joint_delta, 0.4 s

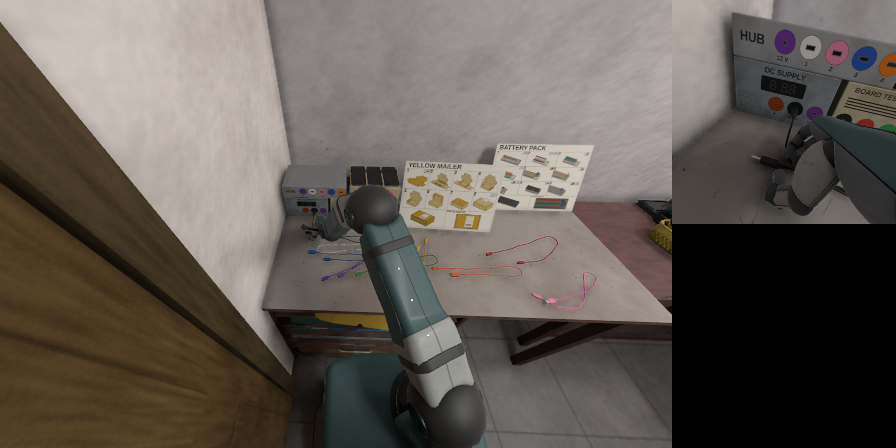R joints -24 53 96 -15 44, 652 307 3, 8 49 -87, 99 -16 0, 11, tips 17 28 106, 18 65 108, 6 44 74. Torso joints 625. Base. Camera 20 177 757, 68 3 -74, 4 -100 0

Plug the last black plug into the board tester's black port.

R498512495493502494t500505500i500498500m500500500 B500500500
